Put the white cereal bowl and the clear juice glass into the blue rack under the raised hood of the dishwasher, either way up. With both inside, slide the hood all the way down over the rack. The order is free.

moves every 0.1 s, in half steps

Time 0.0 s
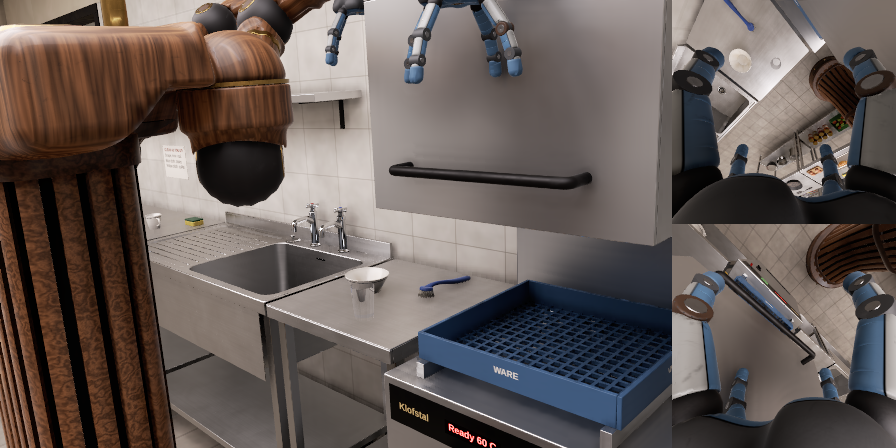C513 R555501522500600500433500575195t500390679i609500679m500609679r391500679e468471562 L520486663500600500567500426195t500610679i610500679m500390679r390500679e430463636

R499500496 L498498494t500499500i499500500m500501500r501500500
L498506497502502499500t500494500i494500500m500506500r506500500
L496518501503506498500t500488500i488500500m500512500r512500500
L491538509507512495500t500489500i488500500m500512500r512500500
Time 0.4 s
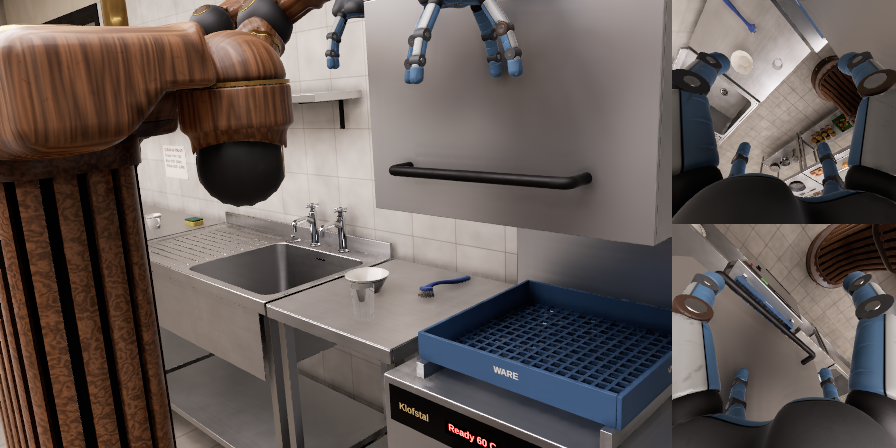C513 R555501522500600500433500575195t500390679i609500679m500609679r391500679e468471562 L519489664501600502564501423181t500600679i600500679m500400679r400500679e428464637

L486560518513518494500t500492500i489500500m500511500r511500500
L480580524516522491500t500495500i489500500m500511500r511500500e432528549
L480594527518526487500t500495500i489500500m500511500r511500500e427552559
L479598529518528487500t500494500i489500500m500511500r511500500e432574563
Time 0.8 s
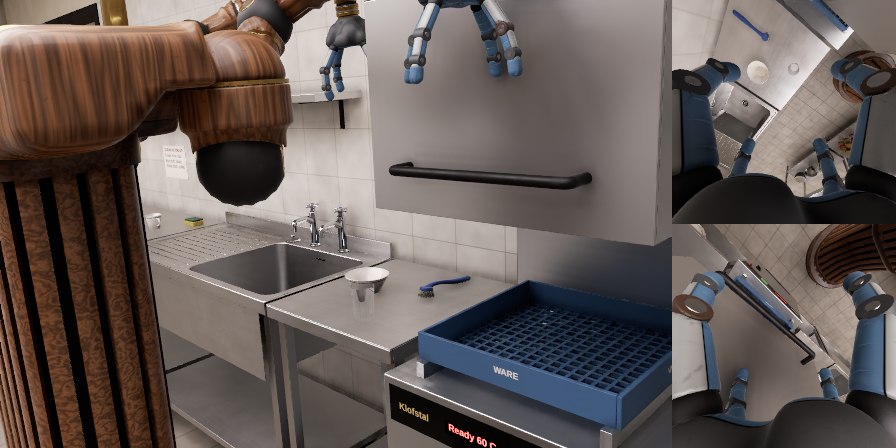C513 R554501522500600500433500575195t500390679i609500679m500609679r391500679e468471562 L516508670510599514550507414159t500592679i586500679m500414679r414500679e413470648

L480600531518528487500t500492500i489500500m500511500r511500500e433574555
L482598530516526488500t500492500i489500500m500511500r511500500e435564544
L481600528515524490500t500491500i488500500m500511500r511500500e436562538
L479598529516524491500t500491500i488500500m500512500r512500500e438566534
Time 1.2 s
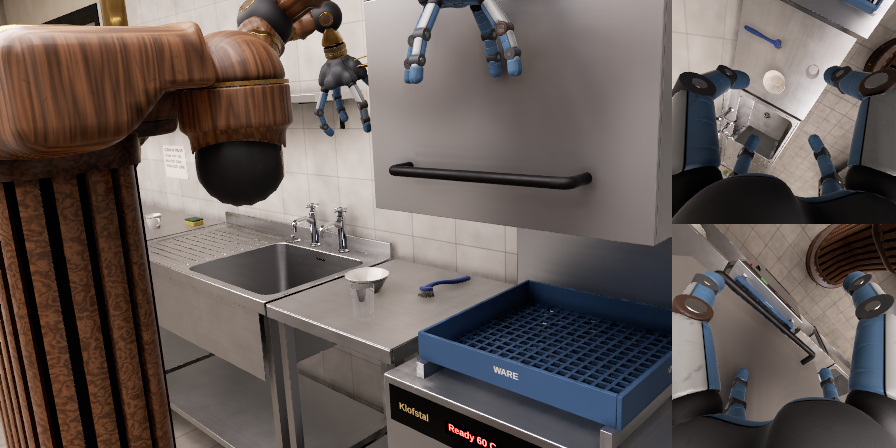C513 R555501522500600500433500575195t500390679i609500679m500609679r391500679e468471562 L512531679521595523533516407135t500581679i573500679m500427679r427500679e397484658

L478600531516522491500t500491500i488500500m500512500r512500500e440570530
L478600531515522490500t500491500i488500500m500512500r512500500e444570525
L479600532513520491500t500491500i488500500m500512500r512500500e446570521
L480600534511518492500t500489500i488500500m500512500r512500500e451572518
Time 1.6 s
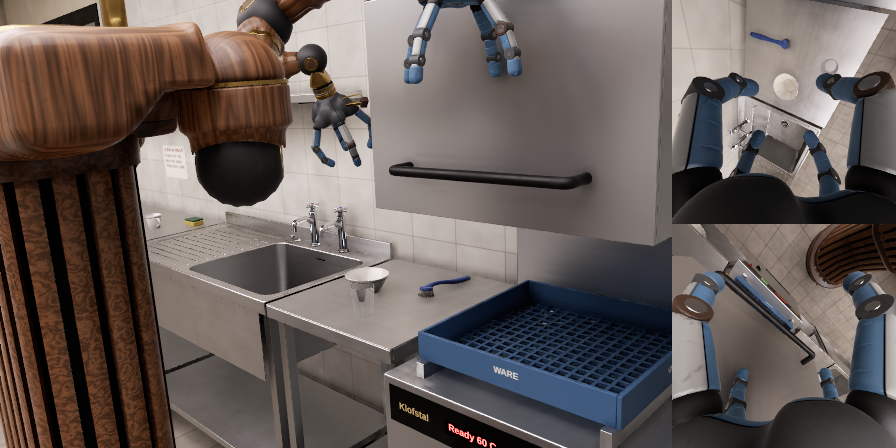C513 R554501522500600500433500575195t500390679i609500679m500609679r391500679e468471562 L508553687531590529519524405108t500569679i558500679m500442679r442500679e383498663

L480600534511518492500t500488500i487500500m500513500r513500500e453570514
L480598531511518492500t500488500i487500500m500513500r513500500e454574511
L479598532511516492500t500487500i488500500m500512500r512500500e461576508
L480600534511514495500t500487500i494500500m500506500r506500500e462576505
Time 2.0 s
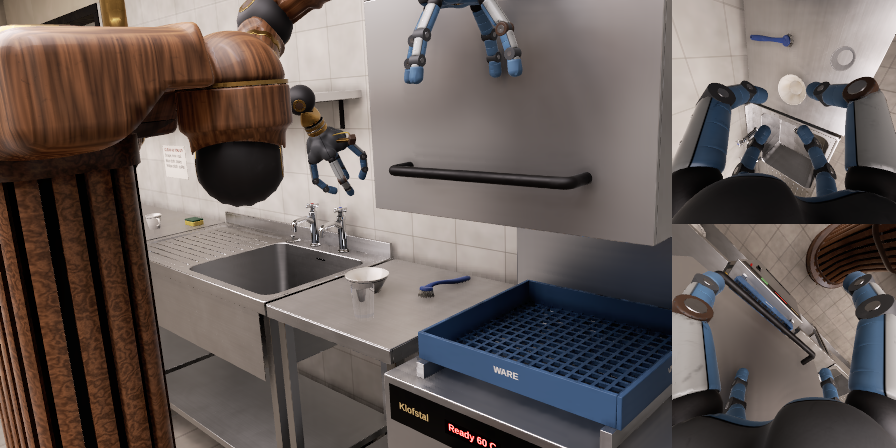C513 R554501522500600500433500575195t500390679i609500679m500609679r391500679e468471562 L504575695540586532508532405077t500553679i543500679m500457679r457500679e373513666

L478600535509512496500t500487500i496500500m500504500r504500500e467572502
L480600534508512494500t500496499i493500498m500507498r507500498e470572499
Re504504502 L478600535508512494500t500489496i481500493m500519493r519500493e470574496
L479598537508510494500t500498500i499500500m500501500r501500500e477568495
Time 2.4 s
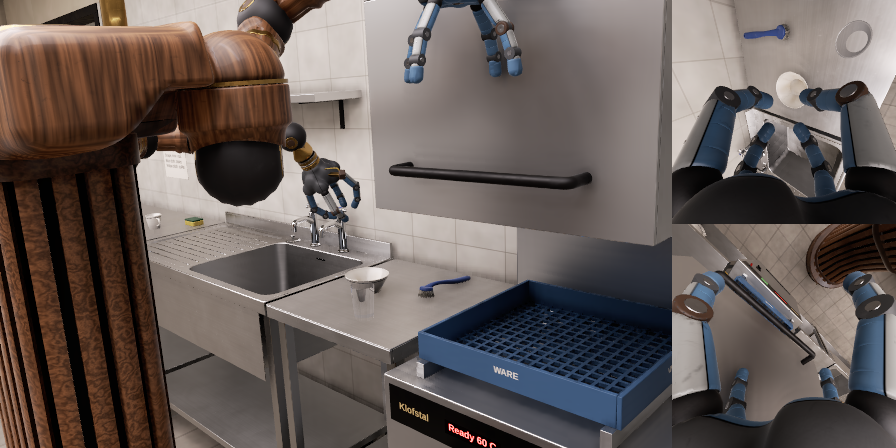C513 R555501522500600500433500575195t500390679i609500679m500609679r391500679e468471562 L500597703546582533500537407052t500540677i531500675m500469675r469500675e365528665

L479600537507508495500t500491498i493500497m500507497r507500497e483570493
L479598537508506497500t500501501i510500503m500490503r490500503e487566492
L478598538508506497500t500501501e490566490
L478600535505508497500r492500503e492564489
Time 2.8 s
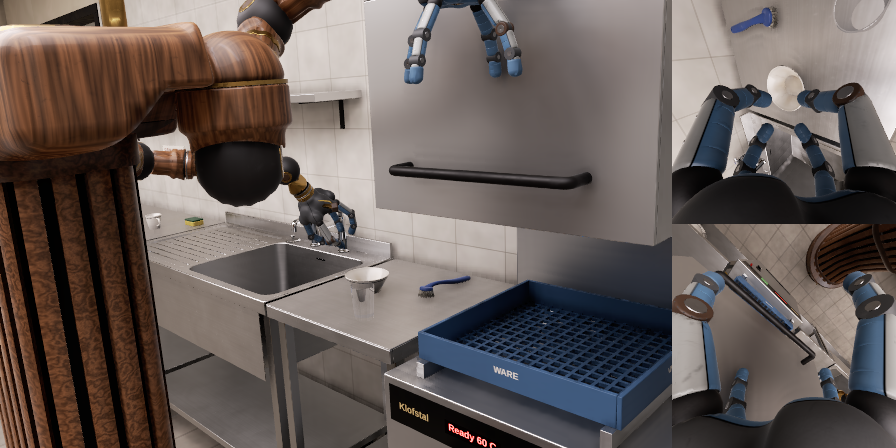C513 R555501522500600500433500575195t500390679i609500679m500609679r391500679e468471562 L496619712550580534496541409059t500540678i538500678m500461678r461500678e361543663

L478598538505508497500e496562488
L478594538505506497500e502556489
L482584533506506498500e504552488
L485564523506504498500e506538491
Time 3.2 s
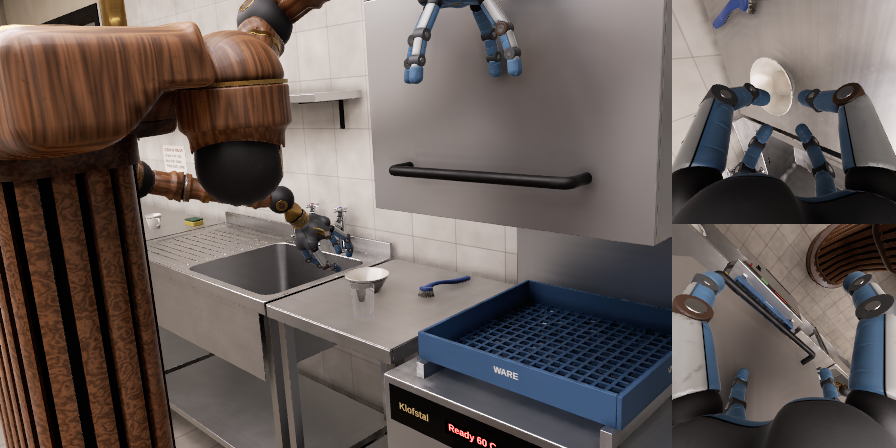C513 R554501522500600500433500575195t500390679i609500679m500609679r391500679e468471562 L493639719554577533491545411061t500541679i540500678m500460678r460500679e360554661

L488542514
L493518507502500499500
hold
L499498498
hold
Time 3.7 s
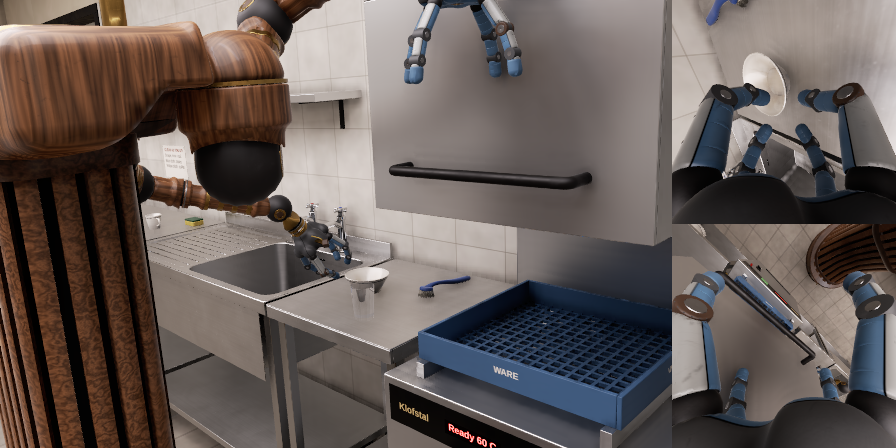C513 R554501522500600500433500575195t500390679i609500679m500609679r391500679e468471562 L491643721555576534491546411061t500541679i540500678m500460678r460500679e360558660

hold
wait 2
L501494494
L500494493
hold
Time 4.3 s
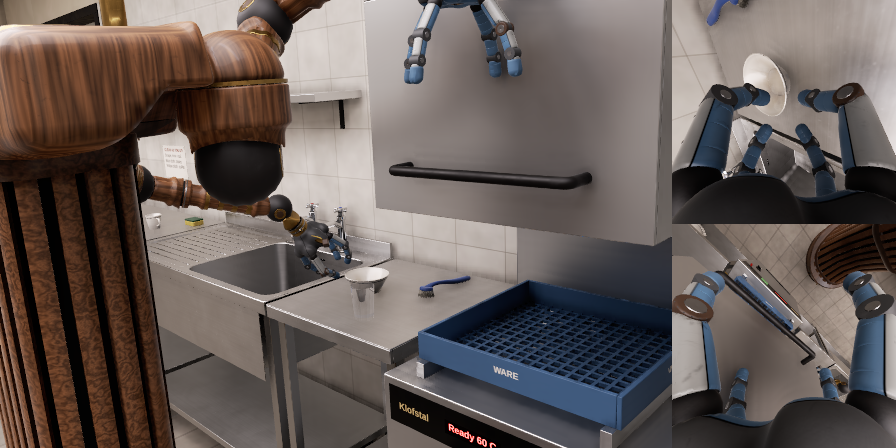C513 R555501522500600500433500575195t500390679i609500679m500609679r391500679e468471562 L491643721555576534491546411061t500541679i540500678m500460678r460500679e360558660

hold
hold
Le506512498
Le504530492
Le502542486
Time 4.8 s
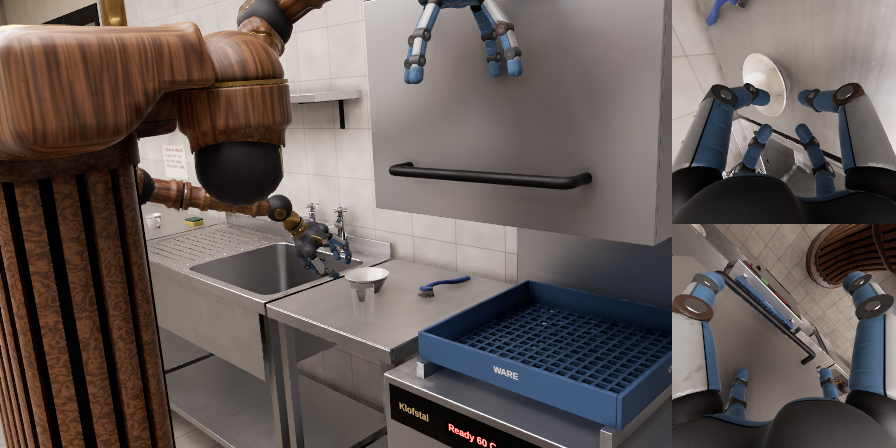C513 R555501522500600500433500575195t500390679i609500679m500609679r391500679e468471562 L491643721555577534491545411061t500541679i540500678m500460678r460500679e359560659

Le502542486
hold
hold
hold
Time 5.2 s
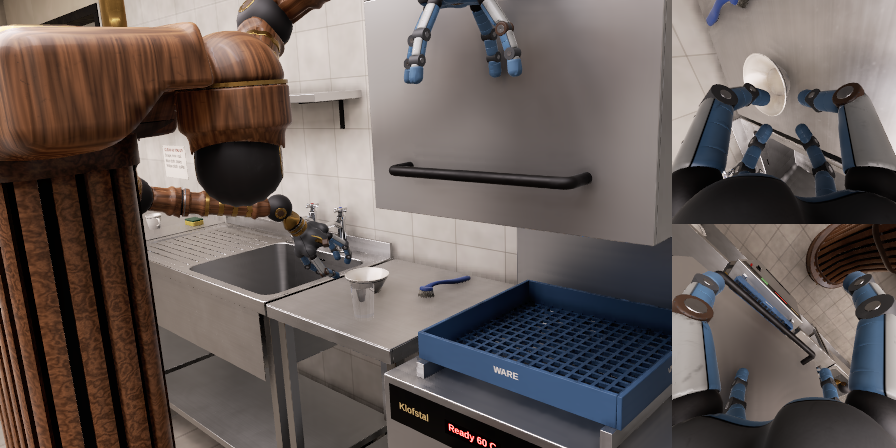C513 R554501522500600500433500575195t500390679i609500679m500609679r391500679e468471562 L491643721555577534491545411061t500541679i540500678m500460678r460500679e359566657

hold
L504504499
L511514505
L520528511
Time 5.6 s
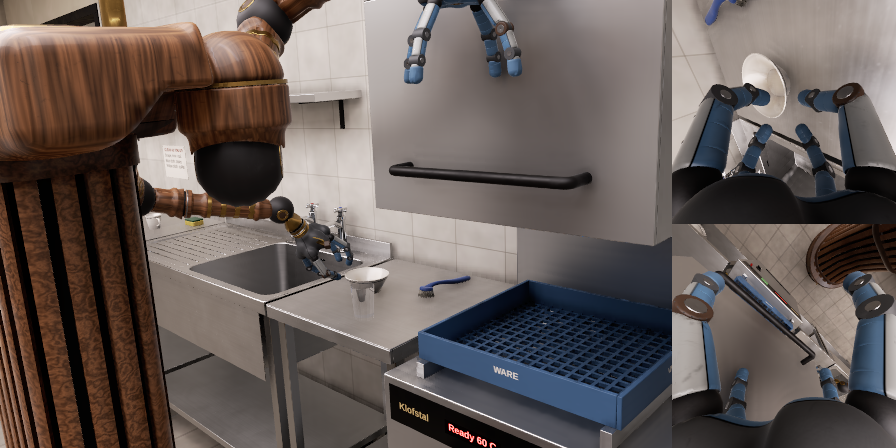C513 R554501522500600500433500575195t500390679i609500679m500609679r391500679e468471562 L493645722555577534491545411061t500541679i540500678m500460678r460500679e360566657

L528540515t500498500i498500500m500502500r503500500
L532546517t500495500i496500500m500504500r505500500
L532544517r505500500
L528538515t500496500i496500500m500504500r505500500
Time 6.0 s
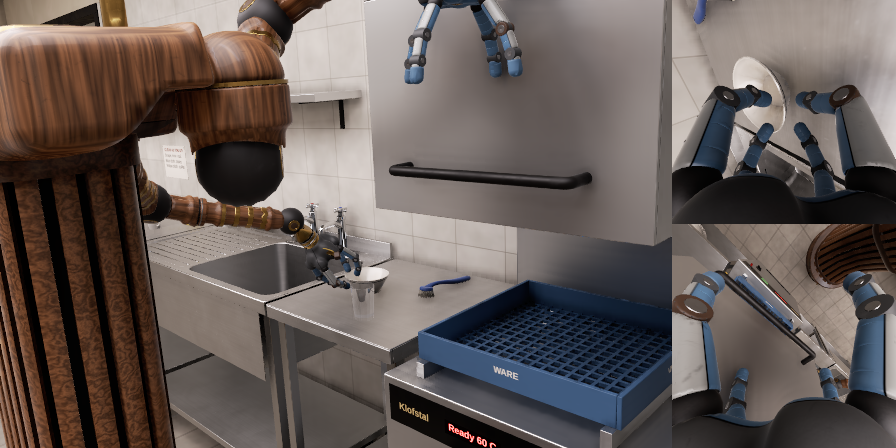C513 R555501522500600500433500575195t500390679i609500679m500609679r391500679e468471562 L500656726555577533491545411053t500536679i537500678m500463678r464500679e370571657

L521530512t500496500i496500500m500504500r505500500e547510501
L515522507t500496500i496500500m500504500r505500500
L512514504t500496500i496500500m500504500r505500500
Lt500496500i496500500m500504500r506500499
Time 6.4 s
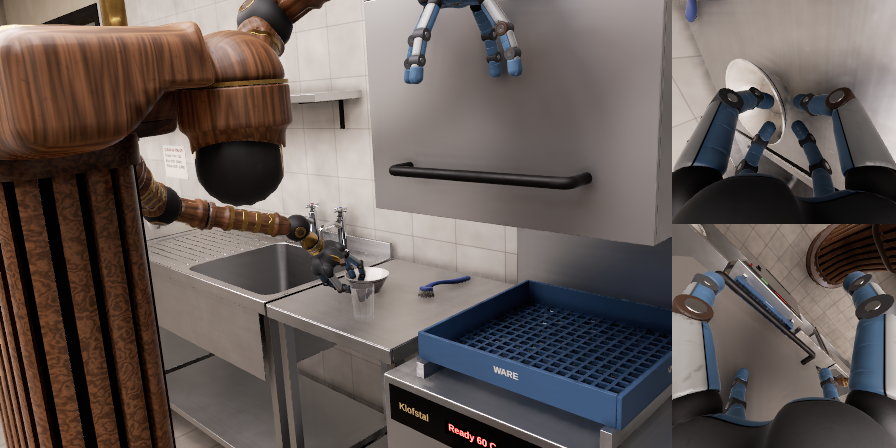C513 R554501522500600500433500575195t500390679i609500679m500609679r391500679e468471562 L503661729555577534491545411044t500531679i532500679m500468679r470500679e377573657

Lt500496500i496500500m500504500r506500499
Lt500496500i496500500m500504500r505500500
Lt500496500i496500500m500504500r504500500
Lt500496500i496500500m500504500r504500500
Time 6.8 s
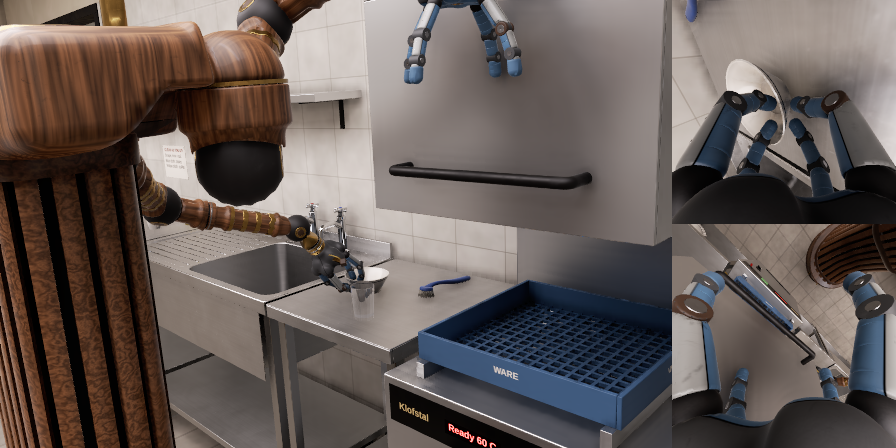C513 R554501522500600500433500575195t500390679i609500679m500609679r391500679e468471562 L503661729555577534491545411034t500526679i527500679m500472679r476500679e377573657

Lt500496500i496500500m500504500r505500500
L500498497t500496500i495500500m500505500r505500500
Lt500496500i495500500m500505500r505500500
Lt500495500i495500500m500505500r505500500
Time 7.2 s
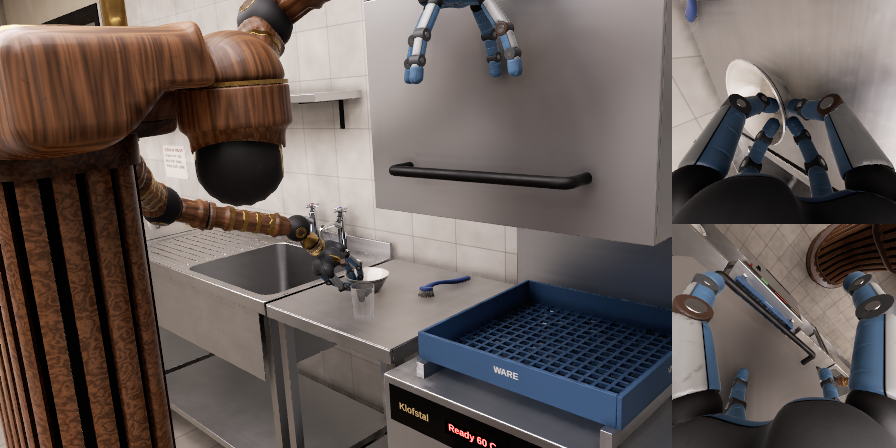C513 R555501522500600500433500575195t500390679i609500679m500609679r391500679e468471562 L503661729555577534491545411023t500521679i522500679m500478679r482500679e378573657

Lt500495500i495500500m500505500r505500500
Lt500498500i495500500m500505500r505500500
Lt500501500i495500500m500505500r506500500
Li495500500m500505500r506500500
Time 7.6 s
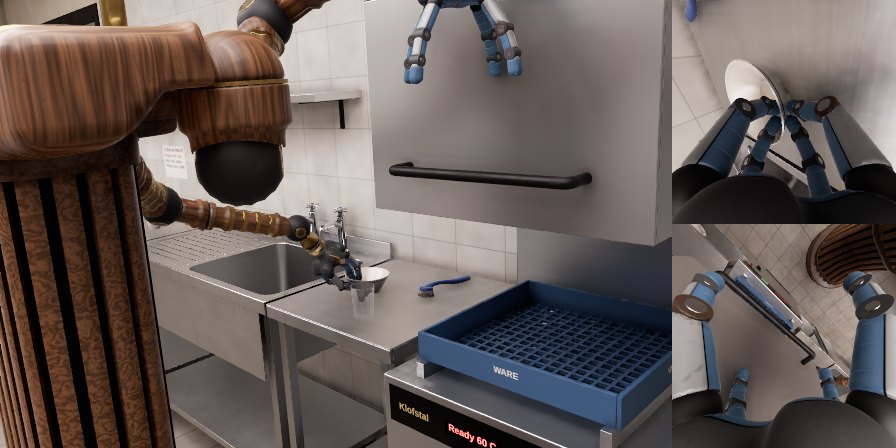C513 R554501522500600500433500575195t500390679i609500679m500609679r391500679e468471562 L503661729555577534491545411016t500519679i517500679m500483679r486500680e377573657

Li495500500m500503500r500500499
Li494500500m499500500
Lt500499500i498500499m499502499r502499499
Lt500491495i487500492m499515492r516499492
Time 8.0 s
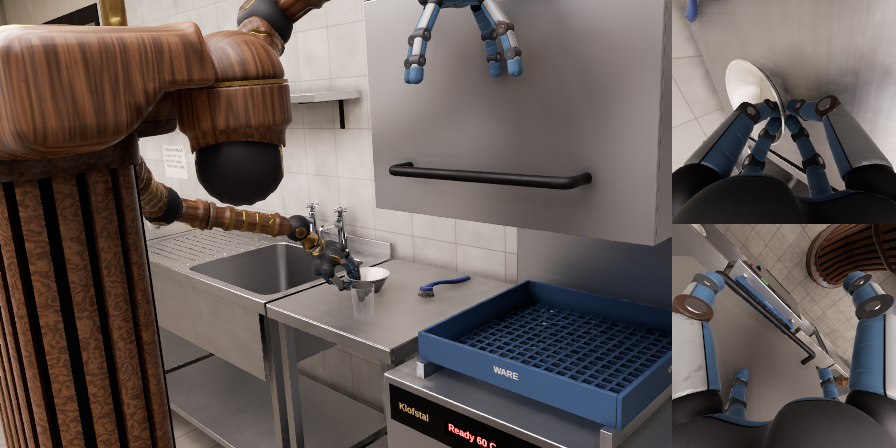C513 R555501522500600500433500575195t500390679i609500679m500609679r391500679e468471562 L503661729555576534491546411015t500519679i513500679m500484680r487501679e378573657

Lt500481489i474500481m500529481r531499481
L499488496t500480487i469501477m499532477r534499476
L501474494t500486491i473501481m498526482r528497481
L508452487502504499500t500484490i470501477m498529479r531496477
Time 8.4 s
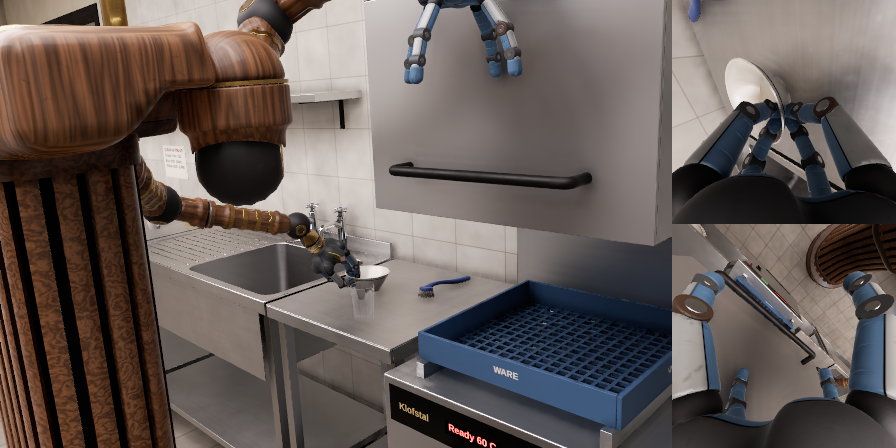C513 R555501522500600500433500575195t500390679i609500679m500609679r391500679e468471562 L504658728555577534491545411006t500514676i511500678m502488678r490503678e377573657

L514434475500510497500t500482488i467500474m498532476r535496473e495470513
L525430465501516494500t500480486i464500470m497535472r538496469e495466513
L532438458501520494500e500474510
L528456463501518494500i464501471r538496470e505484507
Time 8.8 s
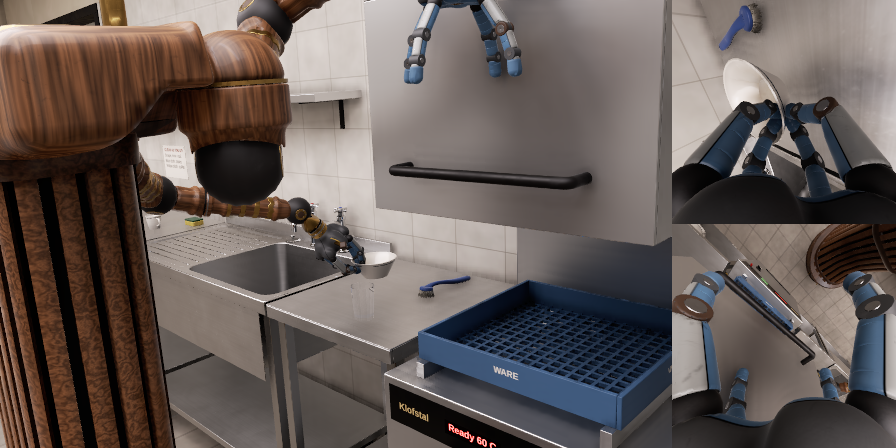C513 R554501522500600500433500575195t500390679i609500679m500609679r391500679e468471562 L510645721560575527482546413005t500513676i511499677m502488677r491502678e374566659

L517470476501512494500
L508484487
L503492493
Lt500481487r538495469
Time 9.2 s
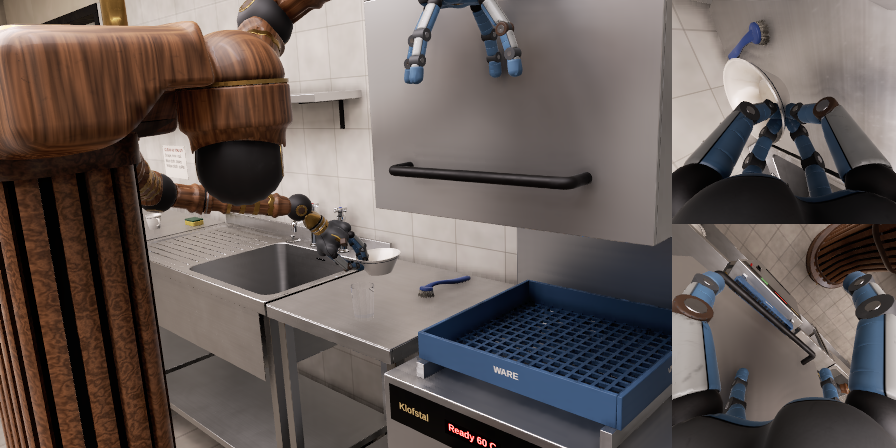C513 R554501522500600500433500575195t500390679i609500679m500609679r391500679e468471562 L511642719562574525479547414005t500513676i511500677m502488677r491502678e374565660

hold
hold
L506492488
L514490478
L530486459500502497500
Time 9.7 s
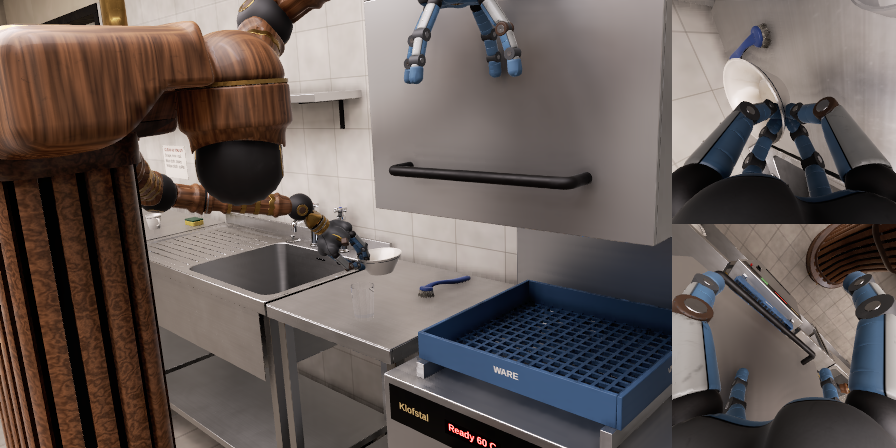C513 R554501522500600500433500575195t500390679i609500679m500609679r391500679e468471562 L513642717563574525479547414005t500513676i511500677m502488677r491502678e375565660

L544484444500504497500t501481488r538494469e530502504
L558482427500506497500e537500503
L564482418500508497500e542506500
L568486413502512496500e545512498
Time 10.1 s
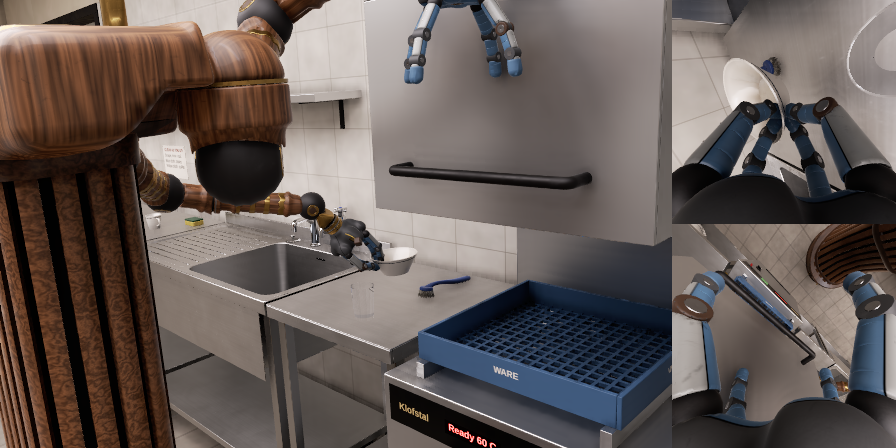C513 R555501522500600500433500575195t500390679i609500679m500609679r391500679e468471562 L525639703564573522476547415005t500513676i511499677m502488677r491502678e380565660

L568488413501514494500t501481487m496535472r538493468e544512496
L565490412501516494500e545514495
L565490412501518492500e548510495
L566494414501518492500t501482487e550510494
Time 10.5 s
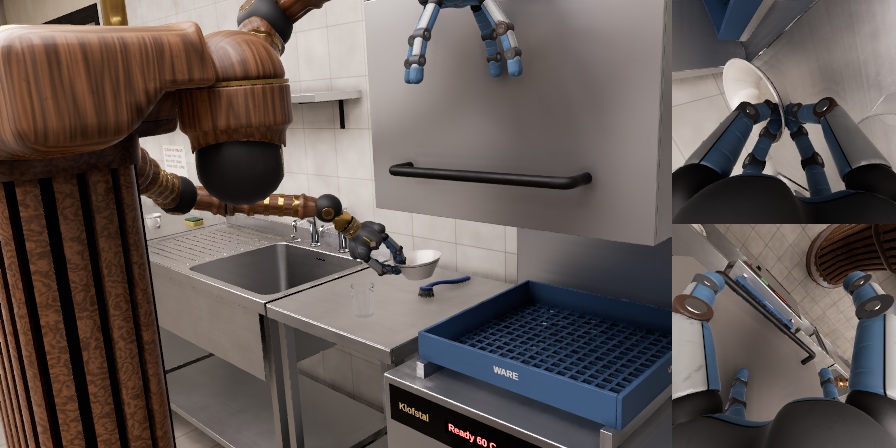C513 R555501522500600500433500575195t500390679i609500679m500609679r391500679e468471562 L540637684569571515468548418005t500513676i511499677m502488677r491502678e389568659

L565494415503520493500t501482488r539492468e554508493
L565496412501520494500e556508492
L565496412500520493500e557506491
L564498410501522492500e558506488
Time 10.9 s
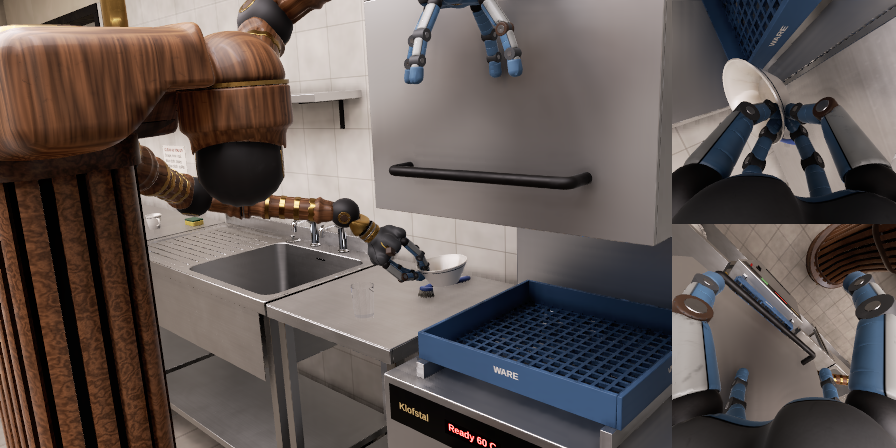C513 R555501522500600500433500575195t500390679i609500679m500609679r391500679e468471562 L555637665573568505458550424005t500513676i511499677m502488677r491502678e400569658

L563498413501522492500e560502487
L562500412501522492500t501482489e566500485
L563498413501522492500t501483488
L565498412501522492500t501482488r539491467
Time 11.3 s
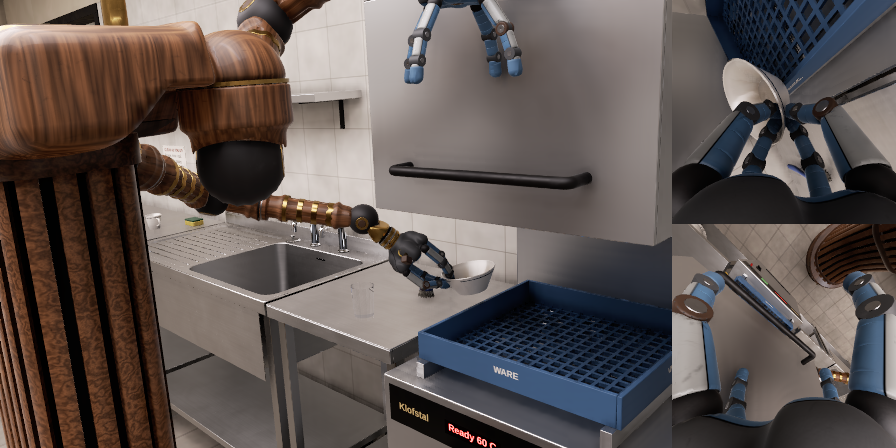C513 R555501522500600500433500575195t500390679i609500679m500609679r391500679e468471562 L569638646576564493449553433005t500513676i511499677m502488677r491502678e413569655

L565500412500522493500t501483488e576500476
L567506415501520494500t501483489i464502471m495536472e585496471
L572512422502518499500t501483489
L575526430503512505500t501483489
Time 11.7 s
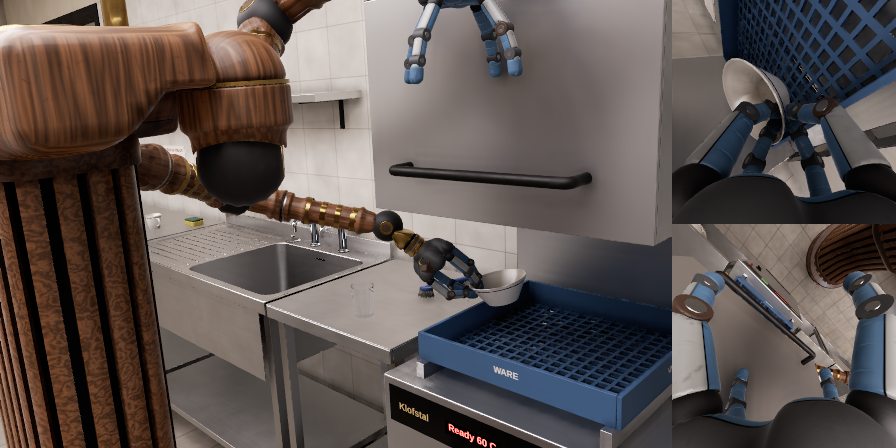C513 R555501522500600500433500575195t500390679i609500679m500609679r391500679e468471562 L585640628576562481440555442005t500513676i511499677m501488678r491502678e430568648

L579536442505506511500t502483489m495536471
L574544452506502515500t502483489e616498425
L567546463504500517500t502483489e610498417
L549542475505498514500t502483489
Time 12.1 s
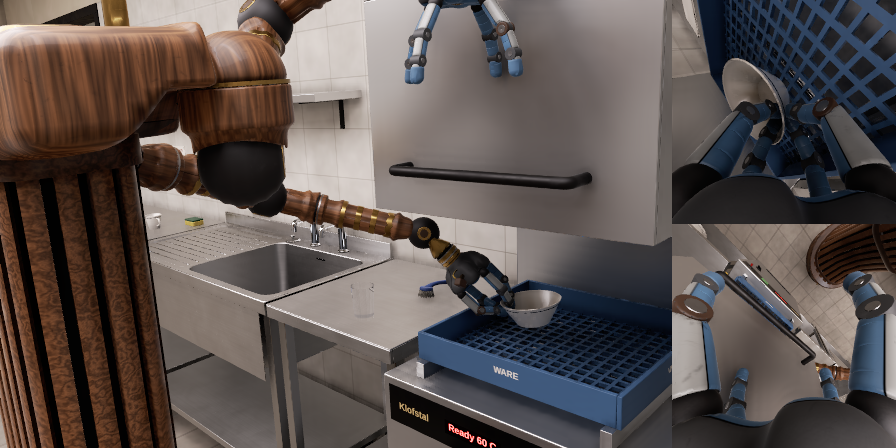C513 R555501522500600500433500575195t500390679i609500679m500609679r391500679e468471562 L601650618568571480432550446005t500513676i511499677m501488677r491502678e453568633

L527540486506498513500t502483489r540490466
L511532495505498511500t502483489
L503526498503498508500t501486491i469502476m497532476r536492471
L499514498t501494496i486501491m498514491r516496490
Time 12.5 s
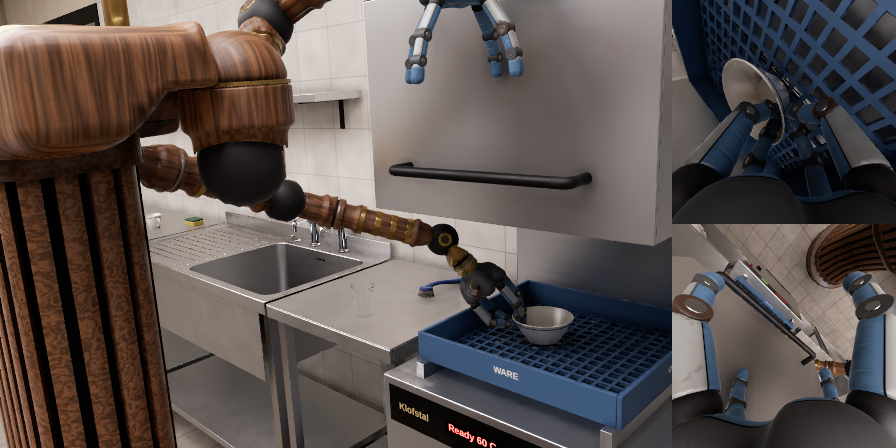C513 R555501521500600500433500575195t500390679i609500679m500609679r391500679e468471562 L606658616561577483428545447005t500513676i511499678m502488678r491502678e463570622

L497500500501500502500t500501500i501500500m499500500r499500500
Lt500501500m500499500
Lt500501500i501500500m499499500r498500500
Lt500501499i501500499m499499499r498499499
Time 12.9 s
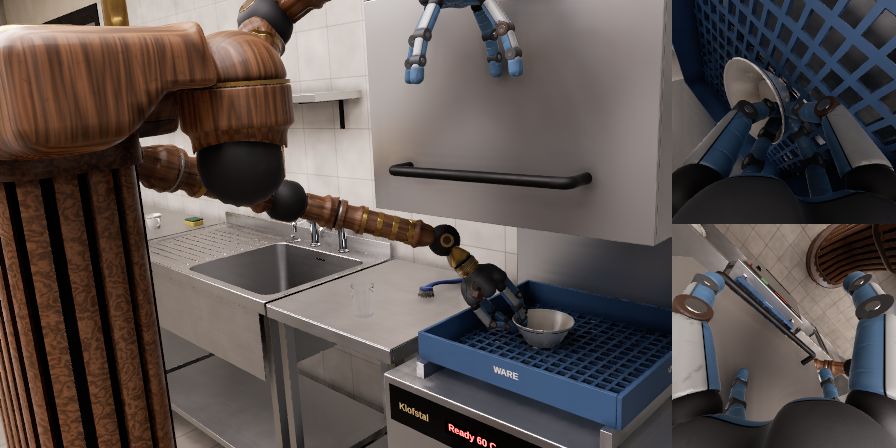C513 R555501521500600500433500575195t500390679i609500679m500609679r391500679e468471562 L606659616561578483428544447010t500516677i514499679m502486679r488502679e464570621

Lt500504499i504500499m499496499r495499499
Lt500513501i514501500m498487500r483498500
Lt500517502i515501500m498484500r482498500
Lt500510502i511501501m499489501r488499501
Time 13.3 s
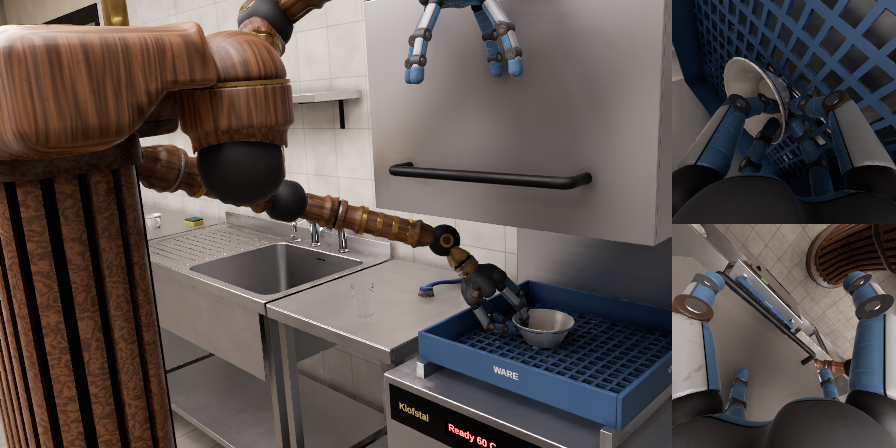C513 R555501521500600500433500575195t500390679i609500679m500609679r391500679e468471562 L606659616561578483428545447033t500528677i524500678m500475678r475501678e464570621

L493496497t500501501i504500501m500496501
Lt500497501i501500501m500500501r500500501
hold
hold
